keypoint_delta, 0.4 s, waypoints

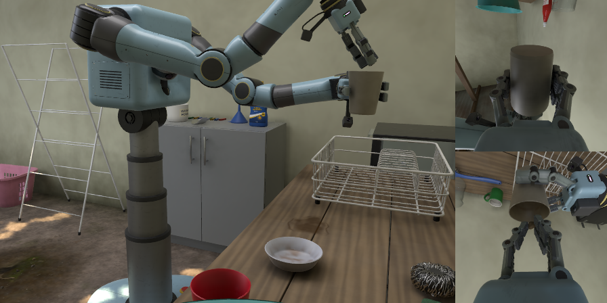R 334 -24 906, 56 83 -3, 6 -1 100, 12. L 326 48 891, -6 1 -100, 100 1 -6, 71. Camera 348, 0 21 98, 100 0 0

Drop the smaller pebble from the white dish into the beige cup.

R500500500497501459502500539 L500500500496500501505500500
